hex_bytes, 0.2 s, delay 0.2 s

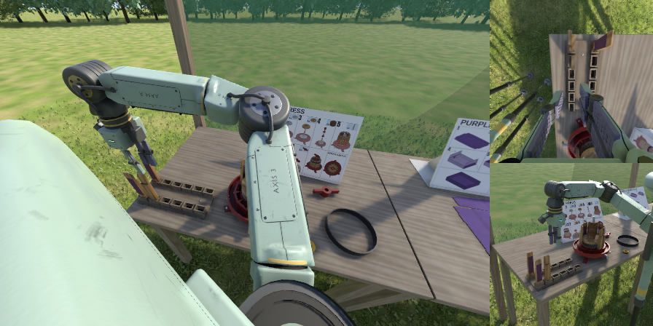R -316 360 366, 1 100 -1, 25 0 97, 28. Base. Camera 1352, 0 69 72, 100 0 0

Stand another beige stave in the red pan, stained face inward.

89181D92F800800800C3D800800800
